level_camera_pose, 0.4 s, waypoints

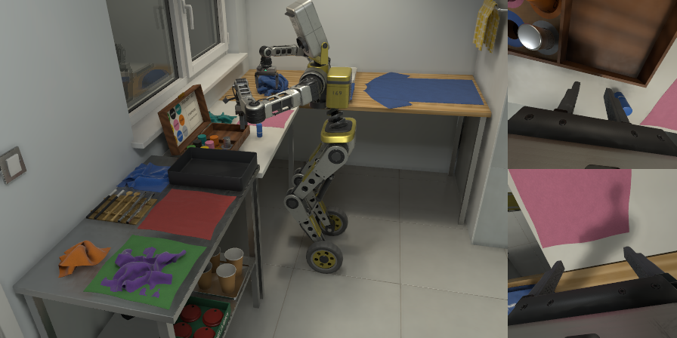R 36 817 2546, 0 100 0, -97 0 26, 110. L -95 853 2054, 0 100 -1, 26 0 97, 45. Base. Camera 959, -3 48 88, 100 5 0
R509704887500600500403500526110 L476713763500600499526500597045 B500500500

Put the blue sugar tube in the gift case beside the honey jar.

L494715783500600500526500597045
